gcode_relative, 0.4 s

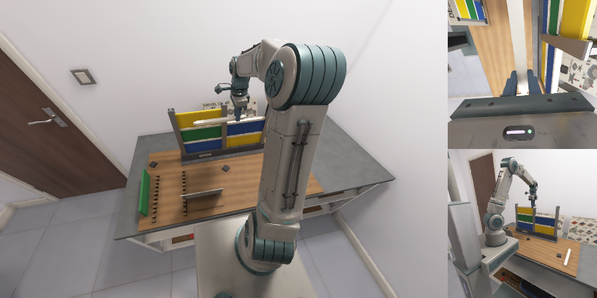R 556 -42 416, 0 -1 -100, 100 0 0, 19. Base. Head -11 49. Camera -1 135 855, 64 -13 -76, -20 -98 0

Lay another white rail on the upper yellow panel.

G91 G1 X64.0 Y52.0 Z39.1 A0.3 B0.2 C0.0 S0.4
